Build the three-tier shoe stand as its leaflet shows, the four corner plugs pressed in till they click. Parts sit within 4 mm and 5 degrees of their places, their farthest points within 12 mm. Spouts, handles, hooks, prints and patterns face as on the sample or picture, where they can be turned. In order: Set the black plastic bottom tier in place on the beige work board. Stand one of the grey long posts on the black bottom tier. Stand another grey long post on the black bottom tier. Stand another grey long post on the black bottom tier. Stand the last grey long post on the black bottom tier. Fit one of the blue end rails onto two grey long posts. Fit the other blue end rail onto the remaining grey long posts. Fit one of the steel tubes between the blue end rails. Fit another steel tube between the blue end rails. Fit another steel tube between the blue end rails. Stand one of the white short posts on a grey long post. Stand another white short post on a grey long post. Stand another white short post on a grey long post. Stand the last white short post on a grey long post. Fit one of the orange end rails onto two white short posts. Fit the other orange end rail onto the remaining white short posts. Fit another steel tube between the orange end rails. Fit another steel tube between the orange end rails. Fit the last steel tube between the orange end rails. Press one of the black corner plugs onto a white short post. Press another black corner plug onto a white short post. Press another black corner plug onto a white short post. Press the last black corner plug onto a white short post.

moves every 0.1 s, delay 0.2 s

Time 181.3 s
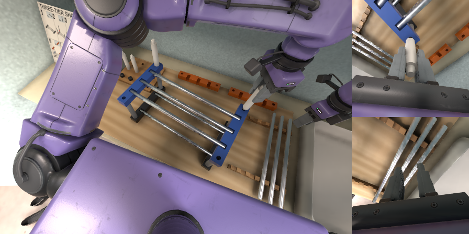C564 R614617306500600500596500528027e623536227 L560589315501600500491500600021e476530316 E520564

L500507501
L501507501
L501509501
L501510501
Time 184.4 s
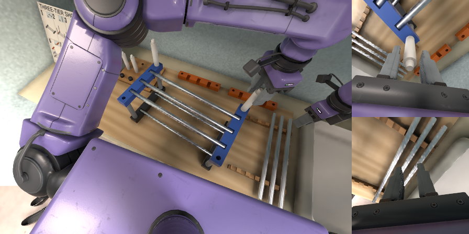C564 R614617306500600500596500528027e623536227 L560588315500600500491500600038e476529315 E520564

L483479506
L471486510500499499500
L456493515500498498500e453492515
L445499520500497497500e440495519
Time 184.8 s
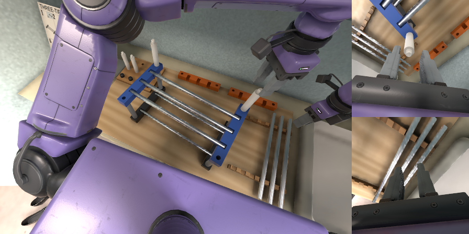C564 R614617306500600500596500528027e623537227 L557577316500600500491500600038e471525315 E520564

L438504523501496496500e431500520
L436508525501494495500e427504517
L436512525501493494500e425510513
L437515526501492494500e425516508
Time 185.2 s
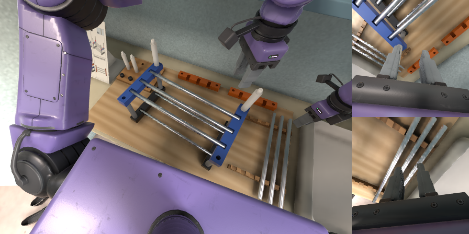C564 R614617306500600500596500528027e624536227 L539576323505600501487500599038e450524321 E520564

L437517527501492493500e427521504
L438519528501492493500e428525499
L439520529501492494500e431529495
L440521530501493495500e436532491
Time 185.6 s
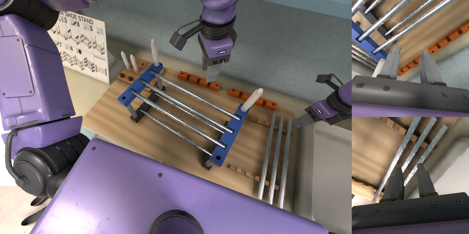C564 R614617306500600500596500528027e623537227 L521580330512599503480500598038e431528323 E520564

L441522531501494496500e441534487
L441523532501495497500e447536485
L441524533501497498500
L442525534
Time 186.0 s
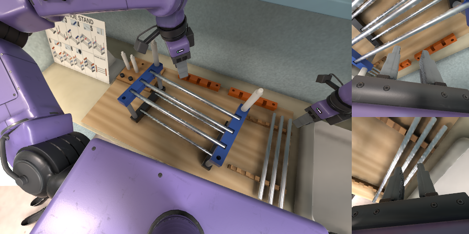C564 R614617306500600500596500528027e624536227 L501586340519598505472501596038e409538320 E520564

L443526535500500501500
L443526537500502502500
L444525539500503504500
L445525540499505505500
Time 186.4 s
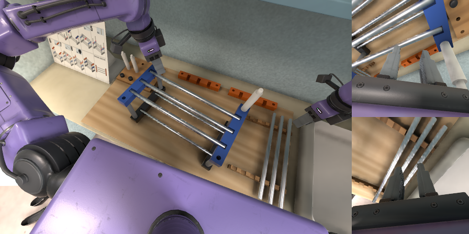C564 R614617306500600500596500528027e624536227 L480595353521598506470501595038e392552313 E520564

L446525542499506507500
L448524544498507507500
L449523546499507508500e504509507
L451522548499508508500
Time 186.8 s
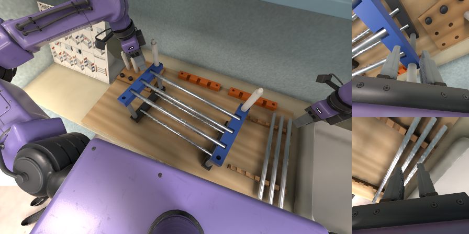C564 R614617306500600500596500528027e624536227 L464603364517598504474500597038e389556311 E520564

L453521551499508508500
L456520553499508508500
L459518556500507507500
L462517557500506507500
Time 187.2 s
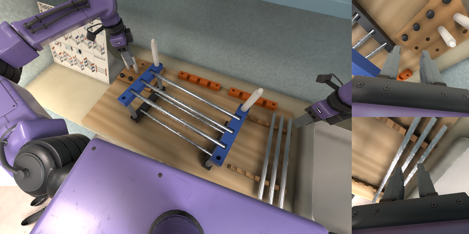C564 R614617306500600500596500528027e624536227 L448610380509600501483501598038e391558313 E520564

L468516555501504505500
L475516549501503504500
L484517537
L491517524
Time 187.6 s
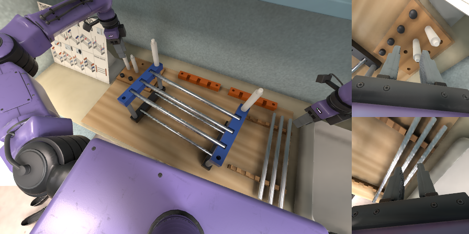C564 R614617306500600500596500528027e624536226 L433617400501600499490501600038e403558324 E520564

L496512513
hold
hold
hold
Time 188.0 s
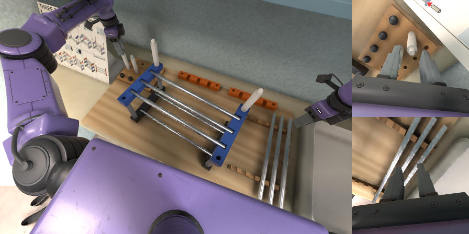C564 R614617306500600500596500528027e624536226 L430622408500600499491501600038e408560327 E520564

hold
L501509500
L501518500
L501529499e500513502
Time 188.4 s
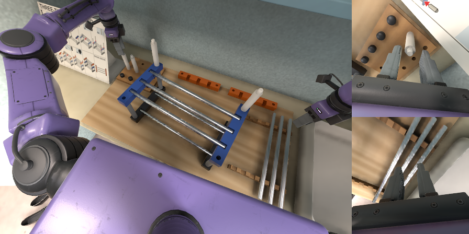C564 R614617306500600500596500528027e624536227 L430622408500600500491500600038e408560327 E520564

L500534500
L500531500
L500524500
L500514500
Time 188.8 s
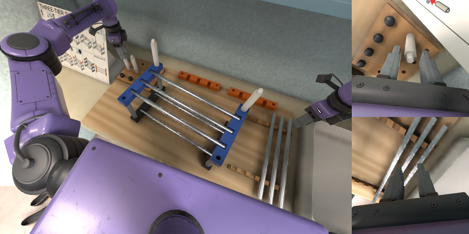C564 R614617306500600500596500528027e624536227 L430630408500600500491500600038e408563328 E520564

hold
hold
L500500500500500500462
hold
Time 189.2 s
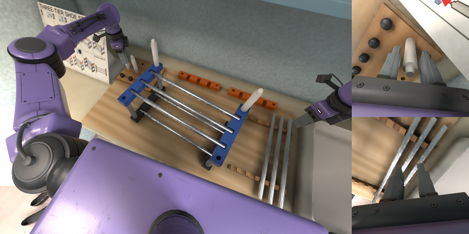C564 R614617306500600500596500528027e624536227 L430636408500600500491500600038e409566328 E520564

hold
hold
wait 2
L500494500
L500487499
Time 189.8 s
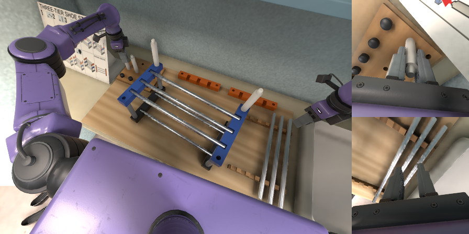C564 R614617306500600500596500528027e624536227 L430636408500600500491500600021e409566328 E520564

L501478497500501500500
L502471492500503500500
L505467481500505500500
L508464469500508500500
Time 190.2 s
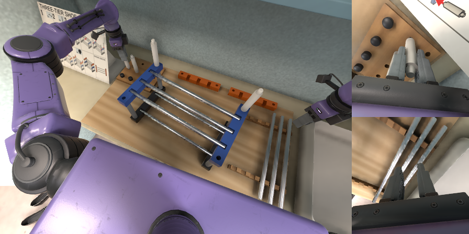C564 R614617306500600500596500528027e624536227 L430630407500600500492500600021e407563327 E520564

L510464456500510500500e464490473
L511464447499512500500e462496469
L512464443499513500500e465498469
L511464441499513500500
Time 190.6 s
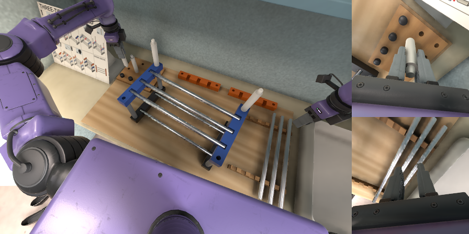C564 R614617306500600500596500528027e624536227 L433620397500600501501499600021e400559322 E520564

L511464441499514500500
L511465441499515500500
L511464441498517500500
L512464441498518500500
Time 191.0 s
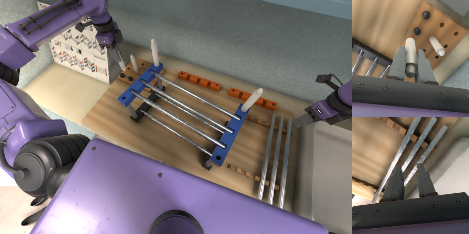C564 R614617306500600500596500528027e624536227 L436608378500600501516499599021e388559311 E520564

L512465441498519501500
L514466441499519501500
L515468440499519500500
L517470440499519500500
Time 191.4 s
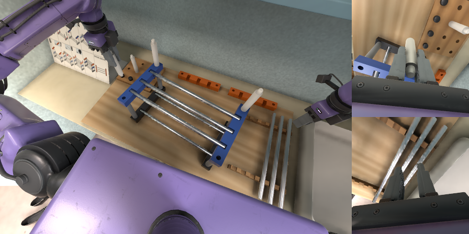C564 R614617306500600500596500528027e624536227 L440596359500600501536499593021e382561303 E520564

L518474440499518500500
L518480443498516501500
L516490452498513500500
L513499463498509500500
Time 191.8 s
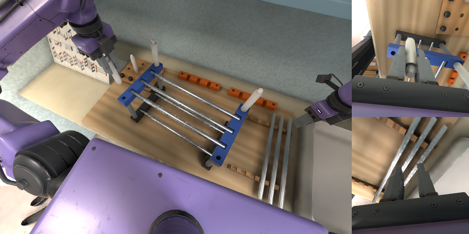C564 R614617306500600500596500528027e624536227 L446587340500600501554499584021e379562299 E520564

L509508476499506500500
L506512486499504500500
L503510494
hold
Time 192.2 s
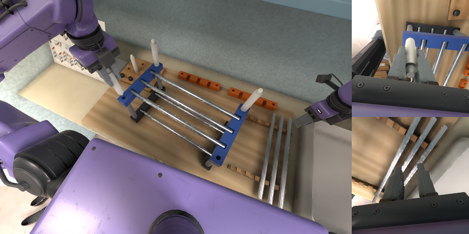C564 R614617306500600500596500528027e624536227 L450587327499600500563500577021e378562297 E520564

hold
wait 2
L500501500
L500502500501500499500
L500504500
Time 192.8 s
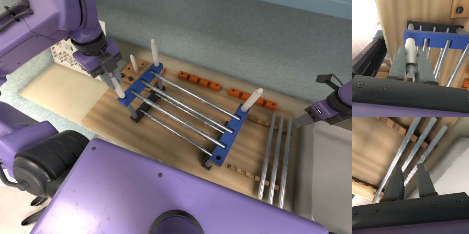C564 R614617306500600500596500528027e624536227 L451588327500600499564501577021e378563297 E520564

L500505500
L500506500
L500507501
L500507501
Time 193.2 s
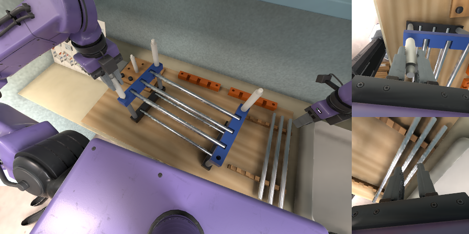C564 R614617306500600500596500528027e624536227 L451590327501600500564499577021e378564296 E520564

L500508501
L499509501
L499510501
L499511501499500500500
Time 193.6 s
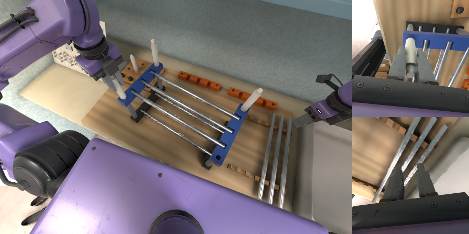C564 R614617306500600500596500528027e623537227 L451591327500600500564499577021e378565296 E520564

L500512501
L499513502
L499513502
hold
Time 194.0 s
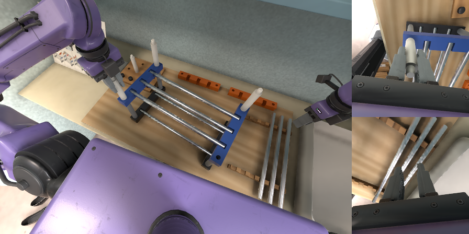C564 R614617306500600500596500528027e623537227 L450593327500600500564500577021e377565296 E520564

L499510502
L499508502
L499506501
L500504501500500500500
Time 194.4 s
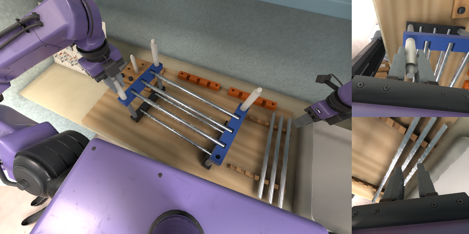C564 R614617306500600500596500528027e623537228 L450593328500600500564500577021e377565297 E520564

L500502500
L501501500
hold
hold
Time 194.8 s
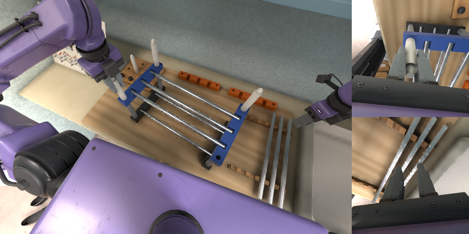C564 R614617306500600500596500528027e624537227 L451593327500600500564500577021e378565296 E520564

hold
L500501500500500500517
hold
L500500500
hold
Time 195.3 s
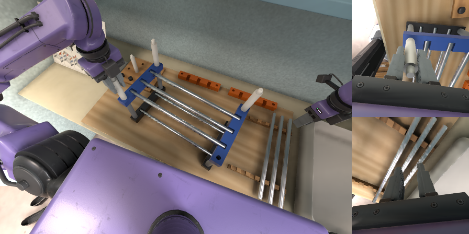C564 R614617306500600500596500528027e624536227 L451593327500600500564500577038e378565296 E520564

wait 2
L500492500
L500482500
L500468500
L500460500
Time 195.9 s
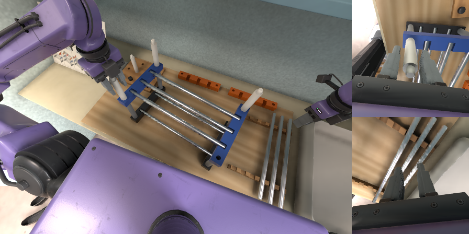C564 R614617306500600500596500528027e624536227 L451592327500600500564500577038e378564296 E520564

L499461503
L498468508500498500500
L496482517499497499500
L494494527499495498500
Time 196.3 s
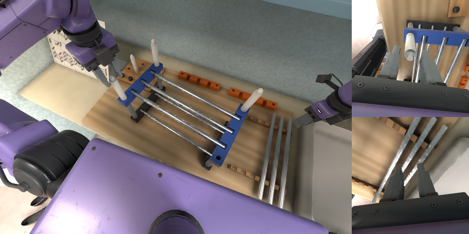C564 R614617306500600500596500528027e624536227 L451581327500600500564500577038e379560298 E520564

L492510539497493496500
L491522548496491494500
L491534553495489493500
L491540554495488492500
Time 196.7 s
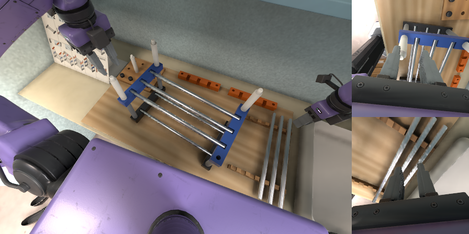C564 R614617306500600500596500528027e624536227 L449577335502600499560500580038e381557300 E520564

L492544554496487492500
L493546554498487494500e506509512
L493546555500487497500e509505515
L493545556501487500500
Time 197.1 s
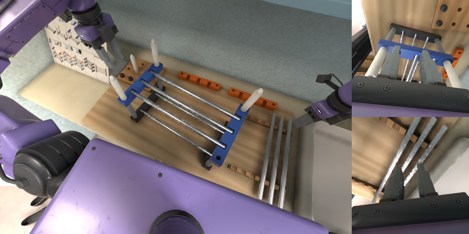C564 R614617306500600500596500528027e624536226 L446589352511599493549501587038e381560302 E520564

L494543558503487504500
L494541560504488507500
L495537562505489509500
L496533563504489510500
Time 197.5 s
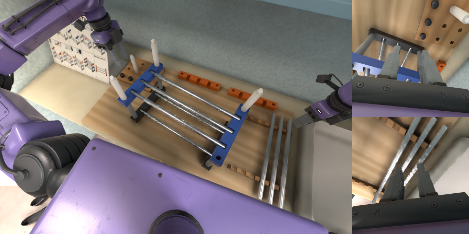C564 R614617306500600500596500528027e624537227 L444605373513599494534501594038e388560311 E520564

L498529560504490509500
L499525554503492507500
L500522541503494504500
L501518527502496502500
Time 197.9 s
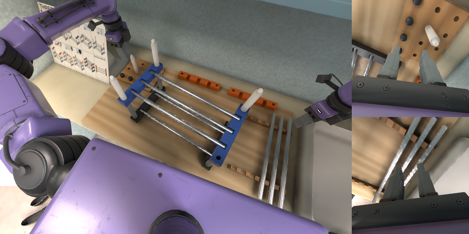C564 R614617306500600500596500528027e624536227 L443615391504600498523501597038e397558320 E520564

L501512514e511508508
hold
L500502502501499500500
hold
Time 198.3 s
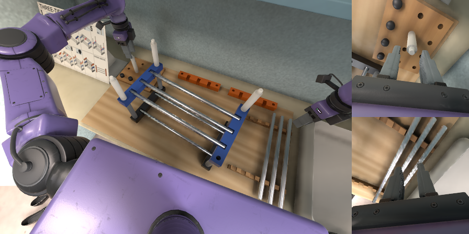C564 R614617306500600500596500528027e623536226 L443621402500600499518501598038e407559326 E520564

hold
hold
L500509499
L500518499
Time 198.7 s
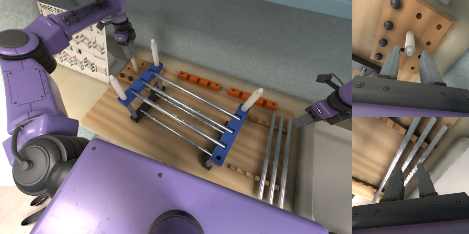C564 R614617306500600500596500528027e624536227 L443622402500600500517500599038e407560327 E520564

L500529499
L499534500
L499531500500500501500
L499525500
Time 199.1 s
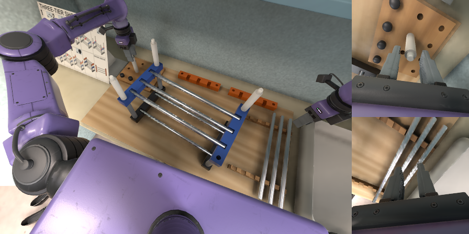C564 R614617306500600500596500528027e624536227 L443629402500600500517500599038e407562327 E520564

L500514500
hold
hold
L501500499500500500462
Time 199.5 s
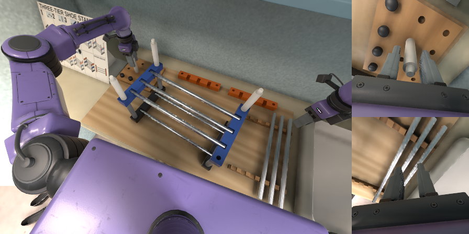C564 R614617306500600500596500528027e624536227 L442636402499600500517500599038e408564328 E520564

hold
L500500500
hold
hold
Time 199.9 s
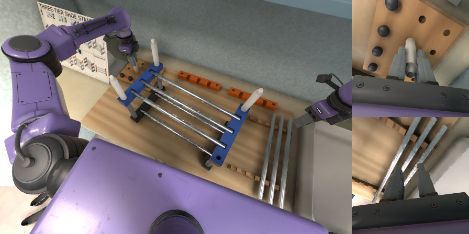C564 R614617306500600500596500528027e624536227 L443636402499600500517500599021e408564328 E520564

hold
L500493500
L500486499
L500480497
L499476493
L497470483e481493487
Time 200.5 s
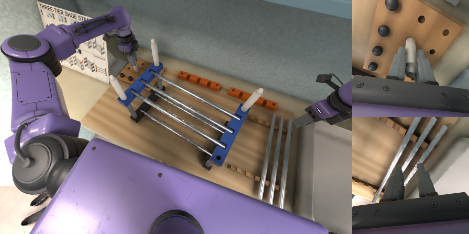C564 R614617306500600500596500528027e624536226 L443633402499600500517500599021e407562327 E520564

L495463470e471491479
L496457458
L498454450
L502453445499499500500
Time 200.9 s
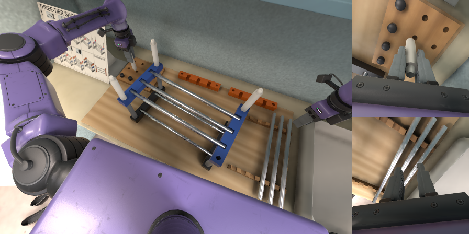C564 R614617306500600500596500528027e623536226 L442625397499600501517500599021e402560324 E520564

L506454444
L511455444
L516457444
L521458444499499500500
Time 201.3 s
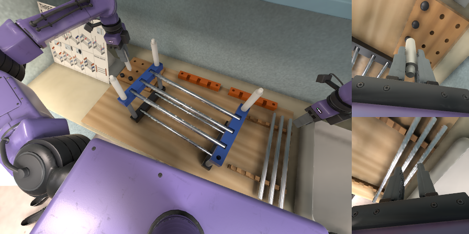C564 R614617306500600500596500528027e624536227 L443608378500600501516499599021e389557312 E520564

L526459444
L531461446
L536463447498499500500e504484500
L541466449
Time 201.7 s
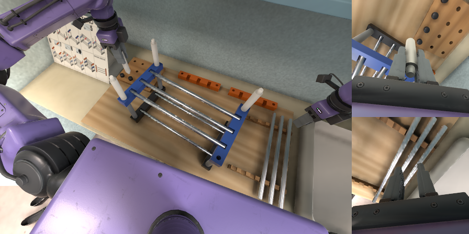C564 R614617306500600500596500528027e624536227 L448596362500600501515499599021e386555307 E520564

L544469450
L548472452
L551474453
L553477454e531463511
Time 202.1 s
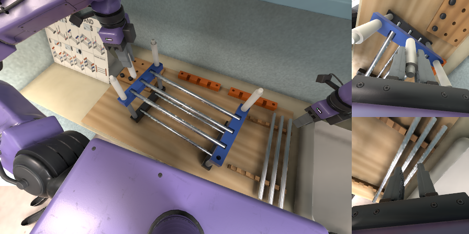C564 R614617306500600500596500528027e624536227 L461584346500600500514500599021e389549308 E520564

L555479454e536463511
L556482455e540463510
L557484455e545463508
L558486455e548464506
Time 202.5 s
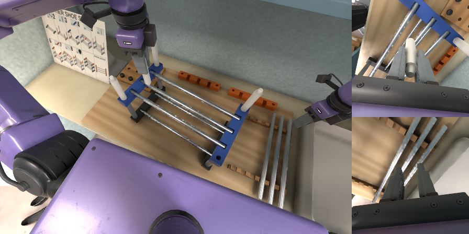C564 R614617306500600500596500528027e624536227 L480575329499600500514500599021e401534312 E520564

L558488454500501499500e551467503
L557491452e553469500
L556493450e555472497
L555496448499501499500
